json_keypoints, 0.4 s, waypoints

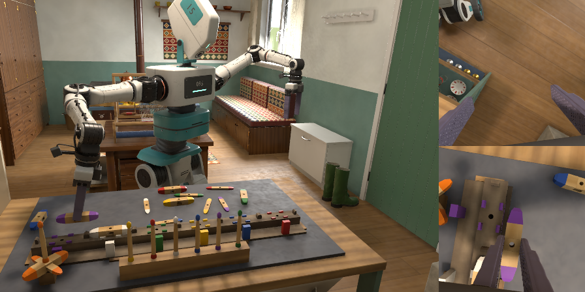R 262 -724 105, -14 -17 -97, -78 63 0, 26. L 440 419 259, 0 0 -100, 0 100 0, 128. Base. Camera 1126 -1214 630, -55 78 -31, 81 58 3
{"right": {"points": [279.1, -703.4, 222.0, 279.9, -738.5, 105.0, 244.5, -709.9, 105.0]}, "left": {"points": [439.7, 418.7, 378.7, 439.7, 492.7, 258.7, 439.9, 344.7, 258.7]}, "base": [0.0, 0.0, 0.000]}

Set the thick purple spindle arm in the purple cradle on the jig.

{"right": {"points": [282.0, -719.5, 219.9, 272.9, -746.8, 102.9, 257.4, -734.2, 102.9]}, "left": {"points": [439.8, 418.7, 378.6, 439.8, 492.7, 258.6, 440.0, 344.7, 258.6]}}
